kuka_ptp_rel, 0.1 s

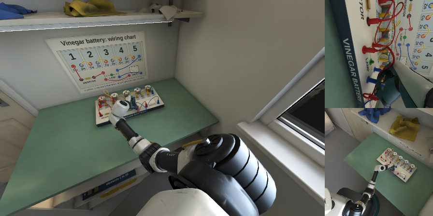R joints 30 -4 70 -51 -64 -3, 594 -332 919, -6 -74 -67, 100 -9 0, 0, tips 16 37 106, 20 49 106, 7 43 71, -10 40 63, -21 39 57. Torso joints 380. Base. Head -45 45. Camera 57 -58 1483, 49 -50 -72, -71 -71 1

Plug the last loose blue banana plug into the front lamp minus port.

PTP_REL {A1 -0.06, A2 -0.01, A3 0.30, A4 0.08, A5 -0.15, A6 -0.21}
GRIP(0.3)
